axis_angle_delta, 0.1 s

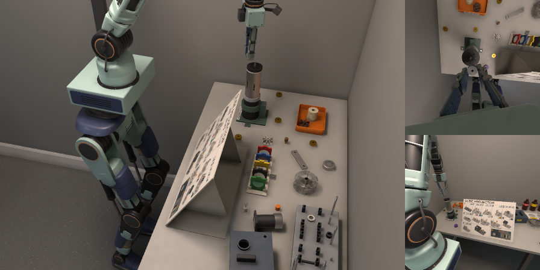R 455 229 304, -1 0 -100, 42 -91 0, 26. Base. Camera 697 -1123 1109, -22 71 -66, 95 30 0

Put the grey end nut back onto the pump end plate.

position: 1.8 0.8 -1.0; rotation: 0.11 -0.29 0.95 2.3; gripper: 0.0
base: 0.0 0.0 0.0
